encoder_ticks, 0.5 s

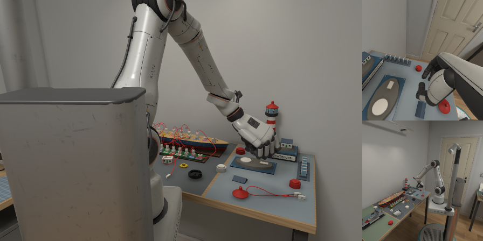R joints 33 13 126 -75 45 134, 442 -390 114, 32 -14 -94, -51 -86 -4, 3, tips 24 49 154, 25 85 156, 9 62 106, -14 57 94, -31 56 84. Torso joints 554. Base. Camera -491 -192 534, 95 11 -29, 11 -99 -2
2423,2198,3477,1196,2563,3568,3,24,49,154,25,85,156,9,62,106,-14,57,94,-31,56,84,554,0,0,2048

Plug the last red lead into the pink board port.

2450,2348,3374,1189,2771,3845,3,24,49,154,25,85,156,9,62,106,-14,56,94,-30,56,83,554,0,0,2048
